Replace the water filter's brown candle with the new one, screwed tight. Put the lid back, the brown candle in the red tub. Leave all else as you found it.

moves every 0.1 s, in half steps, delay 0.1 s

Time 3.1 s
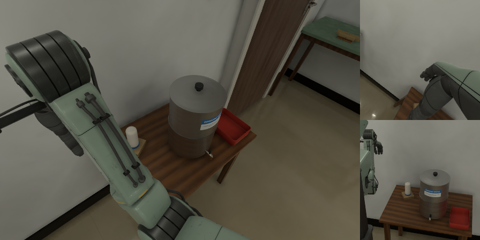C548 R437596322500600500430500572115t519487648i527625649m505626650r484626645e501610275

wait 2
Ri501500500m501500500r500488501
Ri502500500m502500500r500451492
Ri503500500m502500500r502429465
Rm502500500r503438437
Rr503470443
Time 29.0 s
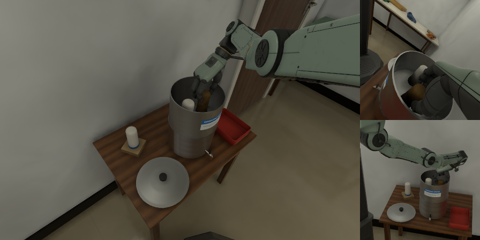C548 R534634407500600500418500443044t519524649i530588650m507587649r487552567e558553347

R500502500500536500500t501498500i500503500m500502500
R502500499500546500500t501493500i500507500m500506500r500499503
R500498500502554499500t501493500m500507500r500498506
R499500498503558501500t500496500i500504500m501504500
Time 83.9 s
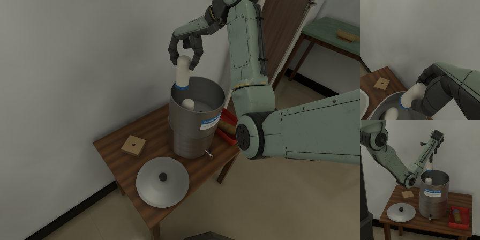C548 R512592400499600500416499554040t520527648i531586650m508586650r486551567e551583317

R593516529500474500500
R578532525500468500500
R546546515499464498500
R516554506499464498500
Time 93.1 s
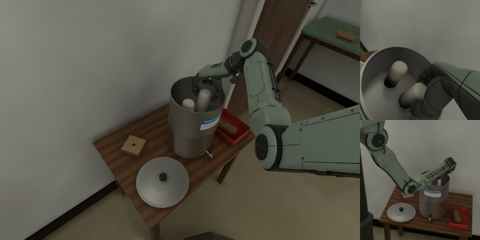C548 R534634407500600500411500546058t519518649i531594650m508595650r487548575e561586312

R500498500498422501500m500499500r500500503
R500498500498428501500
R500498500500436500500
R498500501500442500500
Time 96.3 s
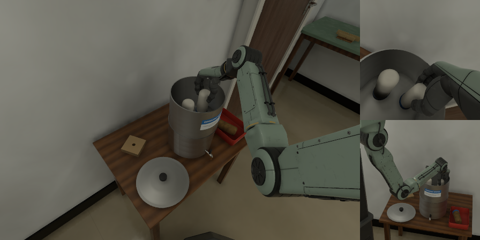C548 R534634407499600500452500588040t520527648i531585650m508586650r486551567e558592298

R503498501500498500500t500499500i500501500m500501500
R503498501499494498500
R503498501499482498500t499500500i499501500m500501500
R500500500500464500500t499499500i499501500m500502500
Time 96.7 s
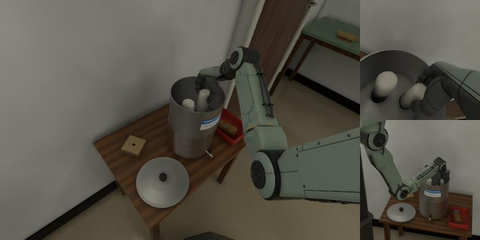C548 R534634407500600500455500590044t521524649i532588651m508588650r486551567e558592298

R500500500500448500500t499495500i499505500m500506500r500499502
R500500500500436500500t499494500i500507499m500506500r500498506
R500500500498428501500t500495500i500505499m500504500
R500502500498424501500t500498500i500502500m500501500r500499507
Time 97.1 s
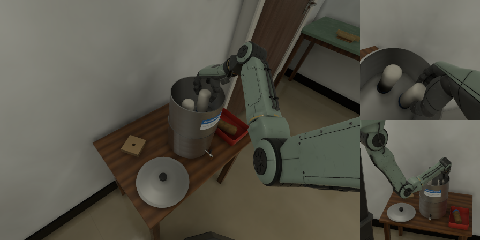C548 R534634407500600501427500568053t520520649i531592650m508593650r487550569e560589305

R500500500498422501500i500499500m500499500r500499507
R500500500498420501500
R500498500500422500500t500501500
R500498500500428500500
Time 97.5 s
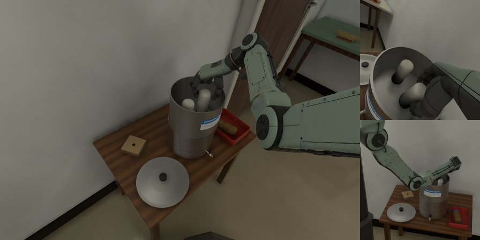C548 R534634407500600500401500516056t520518649i531594650m508593650r487548578e562580322

R499498498498436501500r500500501
R500498500497442499500m500499500
R500498500499448498500t500504500i500496500m500496500
R498498501500454500500t500507500i500493500m500492500
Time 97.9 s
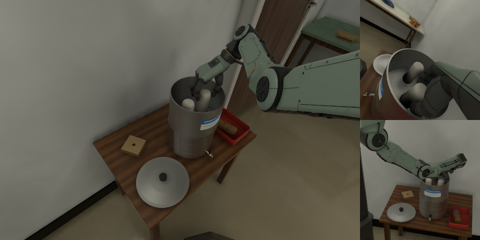C548 R535634407500600500406500466055t520519649i531593650m508593650r487548580e561566337

R499500498500466500500t500510500i500490500m500495500
R500498500500482500500t500504500i500495500m500498500
R500500500499492498500t500499500i499500500m500498499
R500500500499496498500t501513497i499494498m500492497r500500498
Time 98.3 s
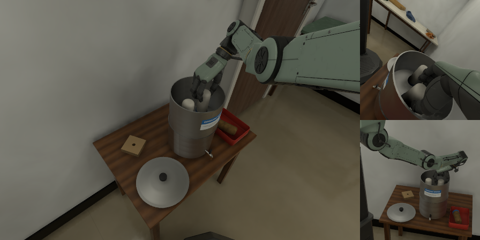C548 R534634407499600500418500443043t519525649i531587650m508588650r487548580e558555346

R502500499500506500500t502528492i498486497m500485495r500500496
R502500499500526500500t504539487i498481495m500481493
R500498500500542500500t504537488r500500496
R500498500500550500500t504537488i498480495m499479493r500500497
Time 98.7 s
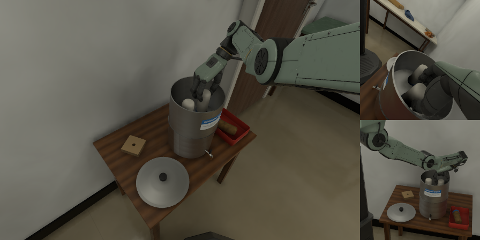C548 R534634407500600500414500449040t519527648i531586650m508587650r487548576e559558344

R500498500501556502500r500500497
R500498500501560502500r500501497
R500500500500566500500
R500500500500572500500r500501497
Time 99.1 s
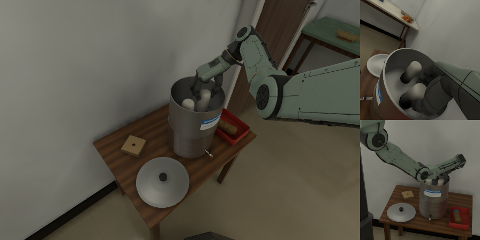C548 R534634407500600500401500488040t520527648i531586650m508586650r487549573e562572331

R502500499502578499500
R502500499502580499500r500501497
R500500500501578502500
R501500502501574502500
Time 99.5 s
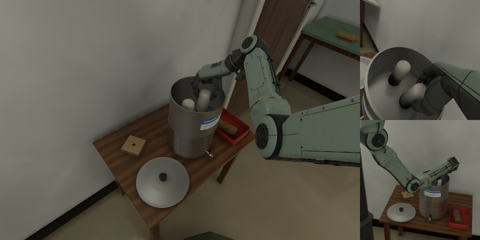C548 R534634407500600500414500551040t520527648i531586650m508586650r487550569e561587309

R501498502500570500500m500481493r500501499
R501498502502562499500
R501498502502552499500t502532490i498484496m499483495
R501498502500530500500t500514497i499493499m499493498
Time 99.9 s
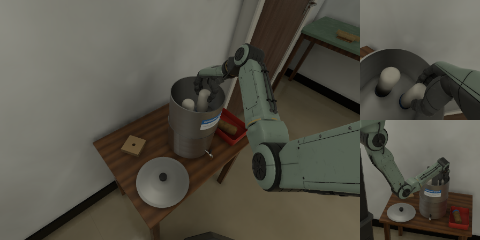C548 R534634407500600500445500584040t521527649i532586650m509586650r487551568e558592300

R501498502500508500500t499500500i500501500m499500500r500499500
R503498501500498500500t500499500m500501500
R503498501500494500500i500501500
R502498499500480500500t500500499i500501500m500501500
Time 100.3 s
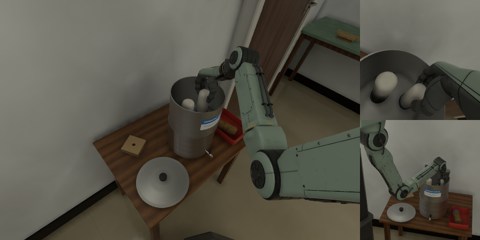C548 R534634407500600500456500590044t521524649i532587650m508587650r487551568e558592298

R500500500500464500500t499499500i500502500m500502500
R500502500500448500500t499494500i499506500m500506500r500499503
R500502500500434500500t499493500i499507500r500499506
R500500500498428501500t499495500i499504500r500498507
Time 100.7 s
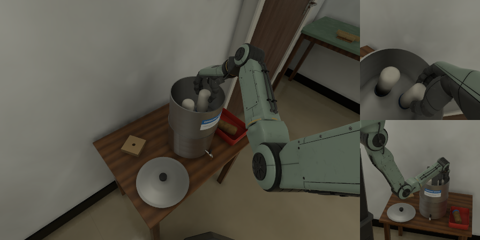C548 R534634407500600500435500576048t521523649i532590650m508590650r487550568e559591303

R500500500498424501500t499499500r500499507
R500500500498420501500i500499500r500499506
R500498500498420501500i500499500
R500498500500422500500t500501500
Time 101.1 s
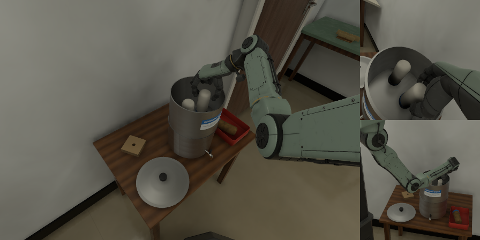C548 R534634407500600500404500529056t519518649i531594650m508593650r487548577e562582318

R499498498500430500500r500500501
R499498498498438501500
R500500500497442499500i500499500m500499500
R500498500499448498500t500504500i500496500m500495500
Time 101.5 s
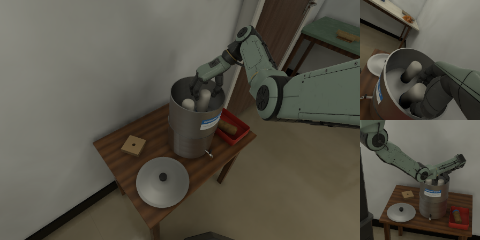C548 R534634407500600501403500476056t519519649i531594650m508594650r487548579e561569334

R498498501500454500500t500508500i500492500m500492500
R500500500500468500500t500510500i500490500
R500498500500484500500t500504500i500495500m500494500
R502498499500494500500t500499500i500499500m500498499
